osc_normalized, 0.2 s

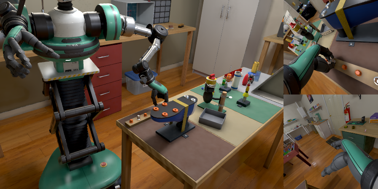R 527 -187 409, 63 56 -54, 70 -72 6, 96, tips 15 -12 123, 21 106 124, 4 106 125, -13 107 122, -28 104 102. L 356 344 44, 0 -1 -100, -55 -84 0, 10, tips 16 -38 123, 24 -66 125, 6 -59 125, -10 -40 64, -21 -40 58. Base. Camera 1136 -254 614, -75 47 -46, 51 86 5

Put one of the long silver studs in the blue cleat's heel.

[0.000, 0.000, 0.000, 0.000, 0.000, 0.000, -1.00, 0.000, 0.000, 0.000, 0.000, 0.000, 0.000, 0.000, 0.000, 0.000, 0.000, 0.000, 0.000, 0.000, 0.000, 0.000, 0.001, -0.001, 0.048, 0.000, 0.000, 0.000, 1.00, 0.000, 0.000, 0.000, 0.000, 0.011, -0.001, 0.000, 0.014, -0.003, 0.000, 0.000, -0.010, 0.001, 0.000, -0.008, 0.000, 0.000, 0.000]
